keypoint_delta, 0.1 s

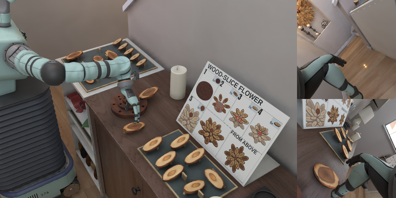R -81 910 1045, -12 98 -14, 49 -6 -87, 79, tips 12 -6 104, 18 85 105, 4 86 105. L -846 1007 1883, 0 100 0, -85 0 -52, 81, tips 13 10 103, 18 -89 104, 3 -90 105. Base. Camera 1816, -1 62 78, 100 1 0

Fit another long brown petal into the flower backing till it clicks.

R507515506499499491506500506t500500500m500500500 L500500500500500500500500500t500500500 B500500500
